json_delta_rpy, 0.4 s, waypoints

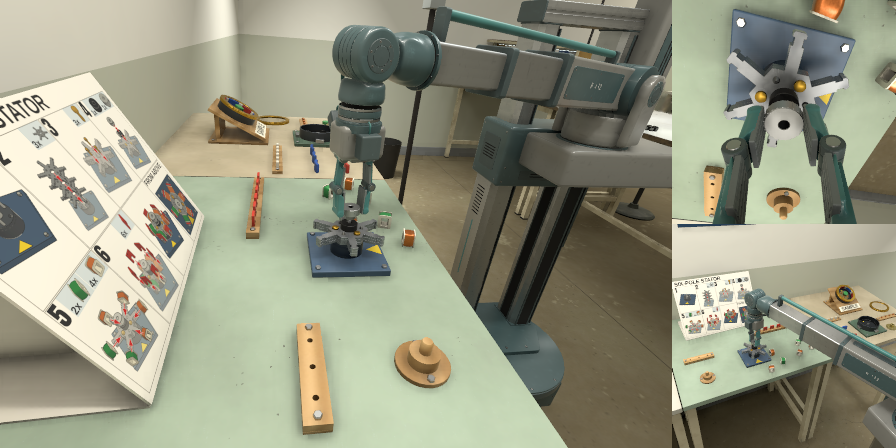R 343 -679 949, 0 0 -100, -26 97 0, 31. Camera 885 -799 1204, -87 16 -47, 14 99 7

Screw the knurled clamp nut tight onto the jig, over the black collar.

{"arm": {"position": {"x": 0.3, "y": -0.4, "z": -3.3}, "grip": 0.00}}
